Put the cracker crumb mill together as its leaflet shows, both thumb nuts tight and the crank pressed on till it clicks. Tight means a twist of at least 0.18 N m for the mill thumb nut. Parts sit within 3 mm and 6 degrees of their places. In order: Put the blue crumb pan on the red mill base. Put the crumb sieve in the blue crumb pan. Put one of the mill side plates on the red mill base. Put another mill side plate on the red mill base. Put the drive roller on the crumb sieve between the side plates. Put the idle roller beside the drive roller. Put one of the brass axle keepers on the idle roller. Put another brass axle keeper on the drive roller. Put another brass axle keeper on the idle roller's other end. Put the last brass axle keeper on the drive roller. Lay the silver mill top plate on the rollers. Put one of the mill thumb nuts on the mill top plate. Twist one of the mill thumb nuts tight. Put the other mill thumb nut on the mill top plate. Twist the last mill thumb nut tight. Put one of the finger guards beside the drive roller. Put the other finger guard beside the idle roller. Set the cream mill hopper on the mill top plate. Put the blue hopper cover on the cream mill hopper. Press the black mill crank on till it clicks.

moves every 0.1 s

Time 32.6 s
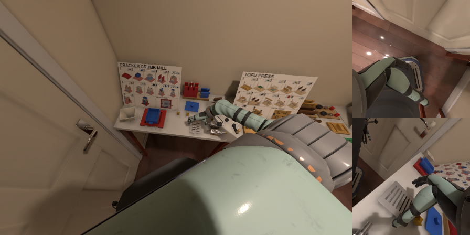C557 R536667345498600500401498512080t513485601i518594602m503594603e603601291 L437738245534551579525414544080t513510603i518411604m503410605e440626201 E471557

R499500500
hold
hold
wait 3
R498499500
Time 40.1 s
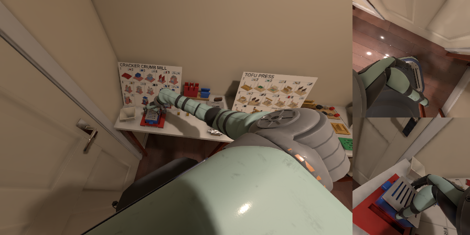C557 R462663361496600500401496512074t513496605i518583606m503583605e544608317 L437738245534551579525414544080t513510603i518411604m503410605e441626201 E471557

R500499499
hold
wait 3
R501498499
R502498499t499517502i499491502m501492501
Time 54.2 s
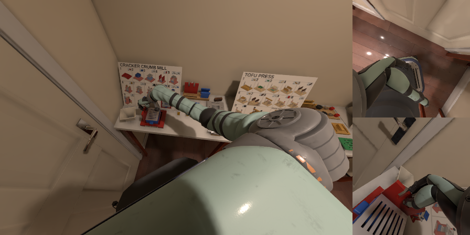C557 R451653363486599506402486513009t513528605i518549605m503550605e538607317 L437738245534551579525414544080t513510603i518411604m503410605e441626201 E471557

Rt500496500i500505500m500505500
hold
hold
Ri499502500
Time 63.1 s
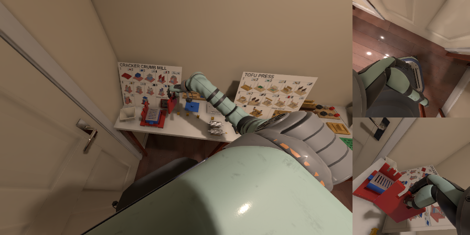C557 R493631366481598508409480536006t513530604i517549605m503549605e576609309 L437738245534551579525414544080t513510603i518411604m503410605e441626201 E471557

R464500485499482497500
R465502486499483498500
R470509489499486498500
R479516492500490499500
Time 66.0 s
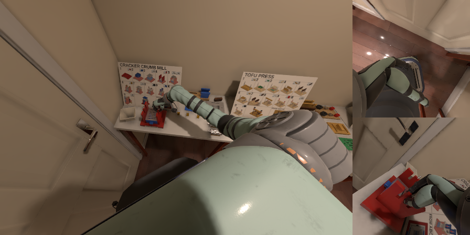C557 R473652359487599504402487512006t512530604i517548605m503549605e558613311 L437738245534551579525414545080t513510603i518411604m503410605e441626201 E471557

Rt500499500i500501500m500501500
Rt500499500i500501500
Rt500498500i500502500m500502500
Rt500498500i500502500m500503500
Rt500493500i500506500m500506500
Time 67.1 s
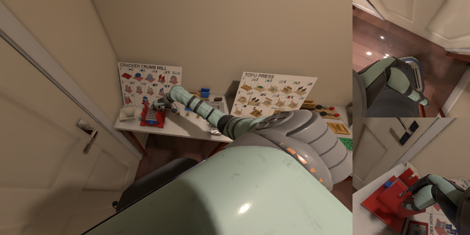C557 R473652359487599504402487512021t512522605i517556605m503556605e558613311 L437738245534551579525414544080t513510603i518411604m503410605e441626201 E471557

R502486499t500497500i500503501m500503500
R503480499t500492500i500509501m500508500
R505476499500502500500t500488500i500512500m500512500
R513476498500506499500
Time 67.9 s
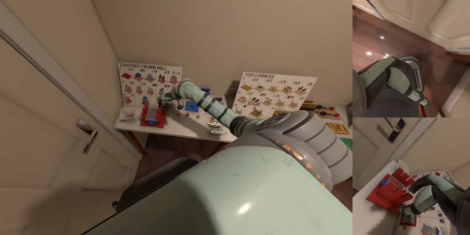C557 R485639358489599506405488530045t512510605i517568605m503569605e571612307 L437738245534551579525414544080t513510603i518411604m503410605e441626201 E471557

R536503494499518499500
R536505494500517499500
R536506493499517499500
R536508492499517498500
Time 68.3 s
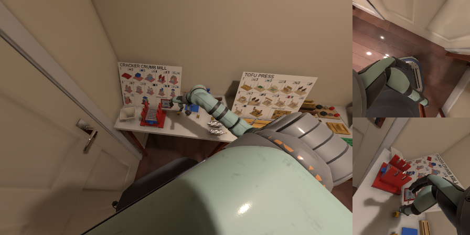C557 R501641356492599507417489554046t512510605i517568605m503569605e582615296 L437738245534551579525414544080t513510603i518411604m503410605e441626201 E471557

R536508491499517498500
R536508491499517499500
R536509490499517499500e509505465
R535509490499517498500
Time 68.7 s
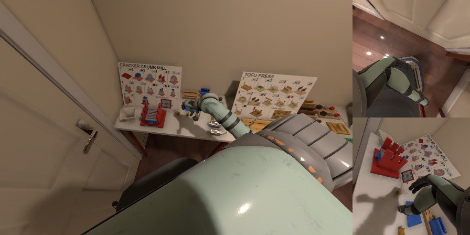C557 R520645352495600507436492577046t512510605i517568605m503569605e588616281 L437738245534551579525414544080t513510603i518411604m503410605e441626201 E471557

R535509489498518498500
R534510488498518499500
R534510488499517499500
R534510488499517499500
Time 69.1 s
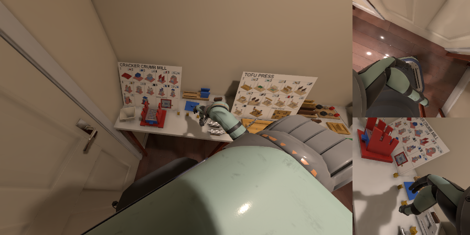C557 R536650347498600505459495591046t512510605i517568605m503569605e591617266 L437738245534551579525414544080t513510603i518411604m503410605e441626201 E471557

R534510487498517499500
R533510486498517499500
R533511486498517499500
R532511485498517499500
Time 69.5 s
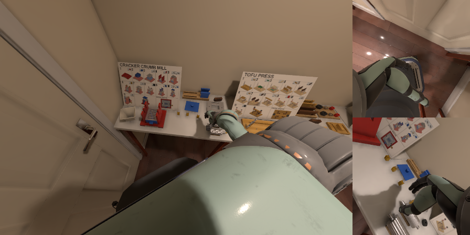C557 R551655341500600503484497599046t512510605i517568605m503569605e590616252 L437738245534551579525414544080t513510603i518411604m503410605e441626201 E471557

R530511485498517499500
R526512486499516500500
R522513488499513500500
R514511492499508499500
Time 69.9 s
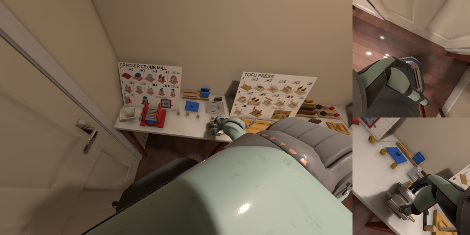C557 R564661335500600500508500600046t512510605i517568605m503569605e587615242 L437738245534551579525414544080t513510603i518411604m503410605e441626201 E471557

R506508496499505499500
R502504499
hold
hold
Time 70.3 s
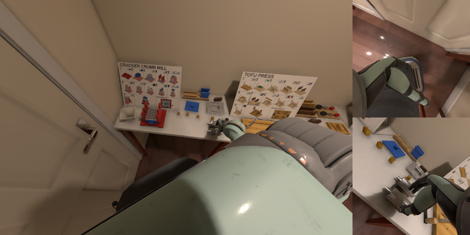C557 R566663333500600500512500599046t512510605i517568605m503569605e586615240 L437738245534551579525414544080t513510603i518411604m503410605e441626201 E471557

hold
hold
R498499501
R498500502
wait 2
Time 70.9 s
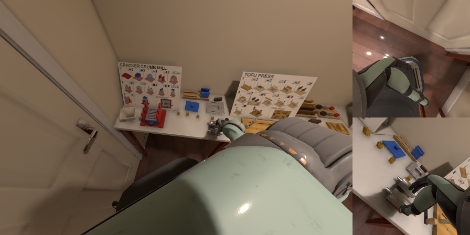C557 R565663334501600500512500599046t512510605i517568605m503569605e585615241 L437738245534551579525414544080t513510603i518411604m503410605e441626201 E471557

hold
R500503501
R500509501501500501500
R499514501
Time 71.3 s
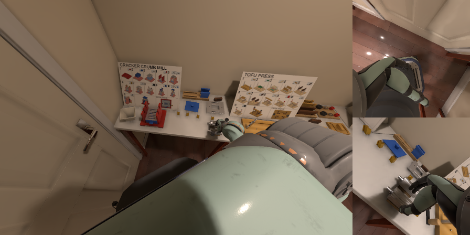C557 R565666334500600500512500599046t512510605i517568605m503569605e585615241 L437738245534551579525414544080t513510603i518411604m503410605e441626201 E471557

R499516500
R500514500
R500511501
R499506500
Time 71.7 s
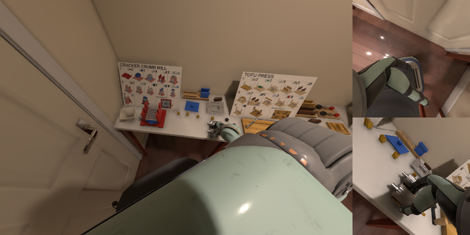C557 R565672334500600501512499599044t512510605i517568605m503566605e584616241 L437738245534551579525414544080t513510603i518411604m503410605e441626201 E471557

hold
R500500502499499500500
Rt500504500i500497500m500498501
Rt500507500i500495501m500496501
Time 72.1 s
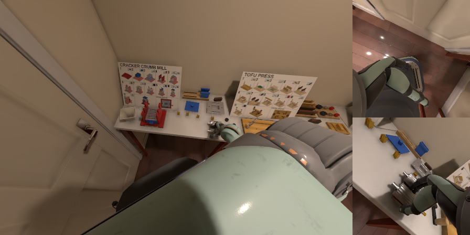C557 R565672334500600500511500599042t512512605i517567605m503565605e584616242 L437738245534551579525414544080t513510603i518411604m503410605e441626201 E471557

Ri500495500m500496500
Rt500505500i500495500m500495500
Rt500501500i500494500m500495500
Rt500499500m500498500
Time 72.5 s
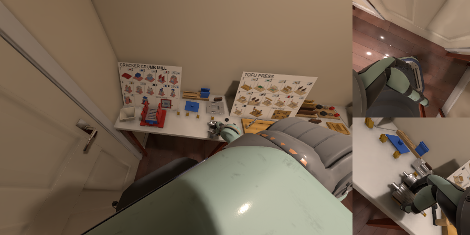C557 R565673334500600500511500599033t512515605i517561606m503561606e585616242 L437738245534551579525414544080t513510603i518411604m503410605e441626201 E471557

Rt500501500i501500500
Rt501515497i500493498m501495498
Rt503528492i500484495m501491497
Rt504535486i499478492m501488495
Rt504534487i499479493m500488496
Ri499478493m500486496
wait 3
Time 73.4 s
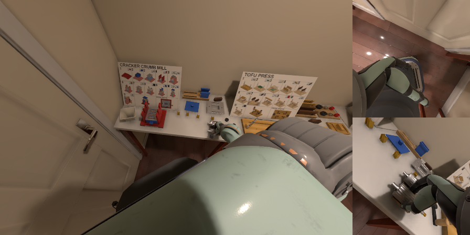C557 R565673334500600500511500599029t513518604i517560605m503560606e585616242 L437738245534551579525414544080t513510603i518411604m503410605e441626201 E471557

R500494500
R498488500
R492479501
R484472501
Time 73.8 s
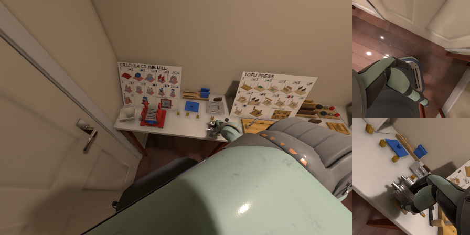C557 R563666334500600500511500599029t513518605i517560605m503560606e584616241 L437738245534551579525414544080t513510603i518411604m503410605e440626201 E471557

R471471502500498500500e494504507
R459474503500497500500e495507515
R453477505500498500500e492509521
R451480506500498500500e489511526
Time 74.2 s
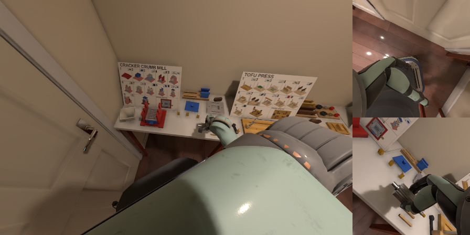C557 R545656335500600500508500600029t513518605i517560605m503560606e581619247 L437738245534551579525414544080t513510603i518411604m503410605e441627201 E471557

R451481507500498500500e484512529
R451483508500498500500t502534486e480513532
R450484509e477511535
R450484510e477508539
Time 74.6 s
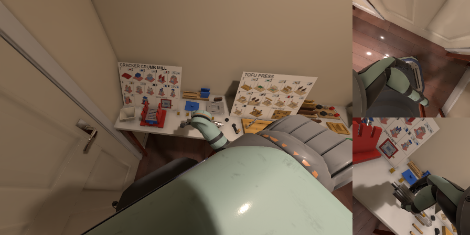C557 R523649339500600501506499600029t513518604i517560605m503560606e572624260 L437738245534551579525414544080t513510603i518411604m503410605e441627201 E471557

R450484510499499501500e477505543
R451485511e476503544
R451485512e472499544
R452485513e470495543
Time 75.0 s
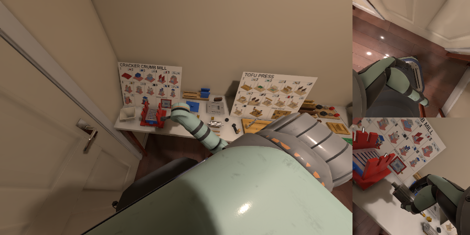C557 R501644344500600500506500600029t513518604i517560605m503560606e561625280 L437738245534551579525414544080t513510603i518411604m503410605e441627201 E471557

R451485514e469491544
R452486514500501500500e468488543
R452487515e468484542
R453489516501501501500e465481536
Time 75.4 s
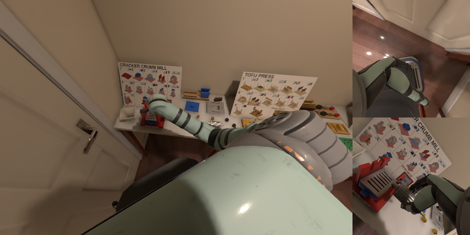C557 R480639350501600500507500600029t513518604i517560605m503560606e546620299 L437738245534551579525414545080t513510603i518411604m503410605e441626201 E471557

R455492516501502501500e463481525
R458497515500503501500e463482518
R468505512
R479511509500501501500
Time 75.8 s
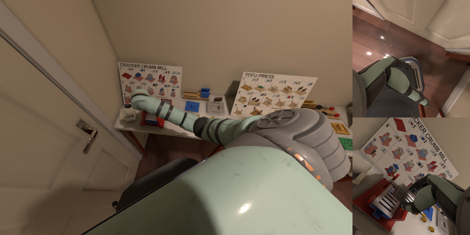C557 R463640357501600500511500599029t513518604i517560605m503560606e531612308 L437738245534551579525414545080t513510603i518411604m503410605e441626200 E471557

R490512505500501502500
R497511501
R501506499
hold
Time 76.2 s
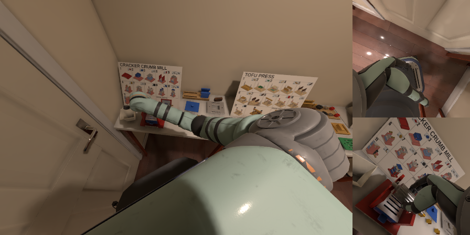C557 R461644357500600500512500599029t513518604i517560605m503560606e529610309 L437738245534551579525414545080t513510603i518411604m503410605e441626200 E471557

hold
hold
hold
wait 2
R502497498
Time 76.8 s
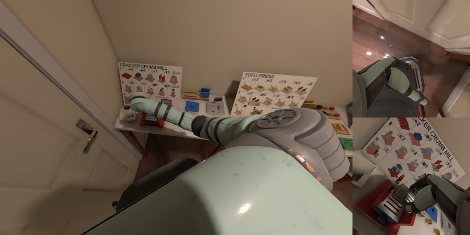C557 R461644357499600500511500599029t513518604i517560605m503560606e529610309 L437738245534551579525414544080t513510603i518411604m503410605e441626200 E471557

hold
hold
hold
R501500499499499499500
R501501499498499498500
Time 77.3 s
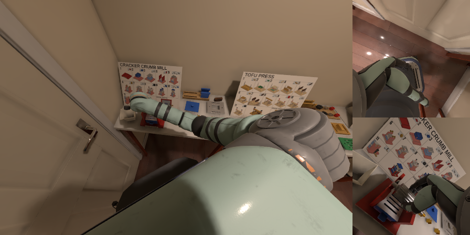C557 R461645357500600499511501599029t513518604i517560605m503560606e529611309 L437738245534551579525414544080t513510603i518411604m503410605e441626200 E471557

R500501499499499498500
R500501499499499499500
R501502499
R501501499
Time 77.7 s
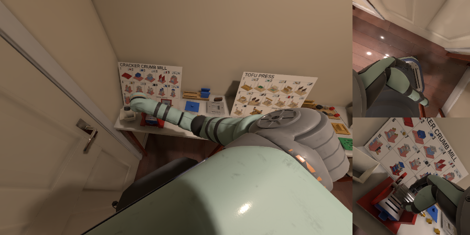C557 R461647357502600498510502600029t513518604i517560605m503560606e529610309 L437738245534551579525414544080t513510603i518411604m503410605e441626200 E471557

R501501499
R501501499
R501501499
R501500499
